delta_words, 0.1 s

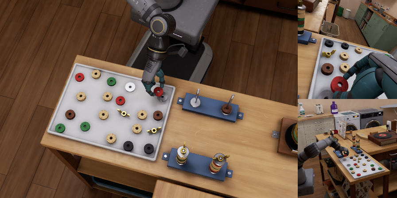R 4 1041 492, 26 93 -26, -71 0 -71, 16, tips 13 19 104, 13 58 105, 5 37 57. Base. Camera 1107, -2 92 40, 100 2 0

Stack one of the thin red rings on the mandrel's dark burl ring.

R right 45 up 42 near 11 ccw 4 close 15t500504499i500497499m500500500 B500500500
